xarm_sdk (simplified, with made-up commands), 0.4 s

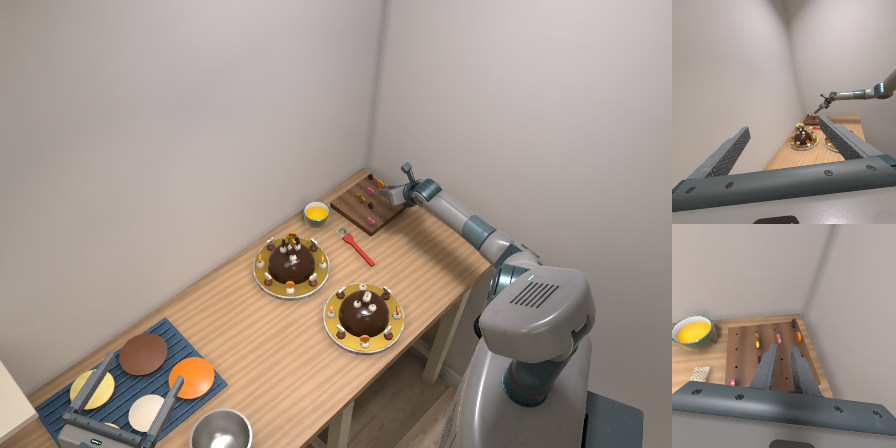R 499 -858 981, 59 -49 -65, -65 -76 -1, 26. L 684 133 1337, 11 -99 -7, -99 -10 -8, 128. Base. Camera 207 482 2342, 21 -63 -75, -93 -37 5
right.set_servo_cartesian([498.8, -858.2, 981.1, -179.2, -49.6, -40.8])
right.set_gripper_position(174)
left.set_servo_cartesian([684.1, 132.7, 1336.8, -132.2, -83.9, -131.9])
left.set_gripper_position(850)
base.move(0.0, 0.0, 0.0)

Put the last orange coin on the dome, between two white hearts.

right.set_servo_cartesian([522.1, -921.6, 964.1, -180.2, -49.7, -44.5])
left.set_servo_cartesian([684.2, 133.1, 1336.7, -131.2, -83.9, -132.9])
